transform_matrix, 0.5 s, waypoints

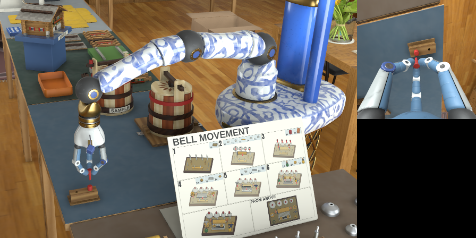R 711 -63 95, 4 0 -100, 49 -87 2, 10, tips 0 -13 146, 11 6 146, -11 6 146. Base. Camera 1380 1038 899, -61 -66 -44, -75 66 4
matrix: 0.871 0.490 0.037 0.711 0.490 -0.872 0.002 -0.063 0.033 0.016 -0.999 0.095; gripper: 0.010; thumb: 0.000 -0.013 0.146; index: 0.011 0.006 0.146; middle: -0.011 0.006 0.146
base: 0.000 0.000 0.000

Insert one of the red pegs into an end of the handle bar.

matrix: 0.948 0.315 0.033 0.650 0.316 -0.949 -0.003 -0.141 0.030 0.013 -0.999 0.134; gripper: 0.000; thumb: 0.000 -0.004 0.142; index: 0.003 0.000 0.141; middle: -0.003 0.002 0.142
